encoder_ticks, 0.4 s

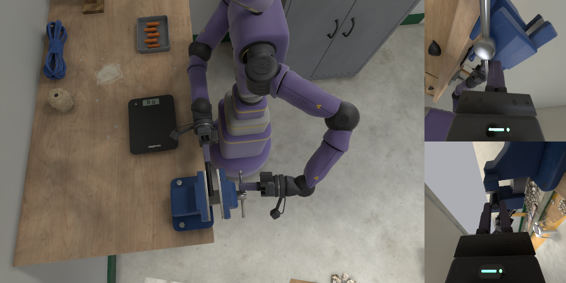R joints 55 -22 -87 72 -144 4 -77, 224 360 987, 0 100 0, 0 0 -100, 15. L joints 87 144 -126 97 19 60 -12, 125 449 959, 98 -13 -15, 20 51 83, 0. Torso joints 347. Camera 229 596 1761, -3 -35 -93, -99 11 -1
2675,1800,1055,2863,408,2092,1171,15,3036,3683,609,3156,2261,2730,1913,0,347

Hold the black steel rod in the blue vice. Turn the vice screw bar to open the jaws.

2679,1787,1041,2833,415,2071,1175,1,3201,3589,386,2976,2288,2799,1811,0,350
